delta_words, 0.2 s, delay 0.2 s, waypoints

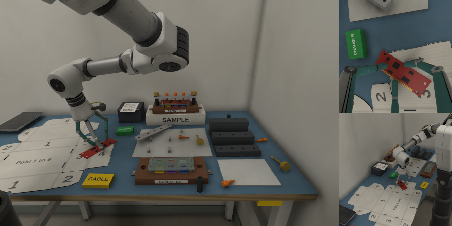R -298 420 664, 15 97 21, -56 26 -79, 47, tips 0 -28 199, 28 14 200, -27 14 200. Base. Camera 435, -2 41 91, 100 4 0

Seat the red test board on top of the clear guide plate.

R right 2 up 6 near 3 tipaway 0 close 13t500500500i492503499m507503499 B500500500
